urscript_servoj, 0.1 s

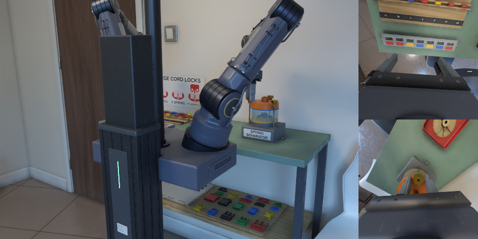R joints 17 28 45 103 -40 72 -92, 425 -141 174, 0 0 -100, 69 72 0, 36. L joints 11 0 -16 106 -19 66 -20, 332 415 197, 0 0 -100, 0 -100 0, 110. Torso joints 479. Base. Camera -914 -741 442, 78 57 -24, 58 -81 -2
servoj([0.3020, 0.4860, 0.7927, 1.7986, -0.6918, 1.2528, -1.6062]) # right
rq_move(172) # right
servoj([0.1911, 0.0080, -0.2747, 1.8418, -0.3393, 1.1530, -0.3482]) # left
rq_move(0) # left
set_torso([0.479])
set_base([0.000, 0.000, 0.0000])

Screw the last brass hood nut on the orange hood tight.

servoj([0.3555, 0.5146, 0.8751, 1.8009, -0.7363, 1.2788, -2.0262]) # right
rq_move(203) # right
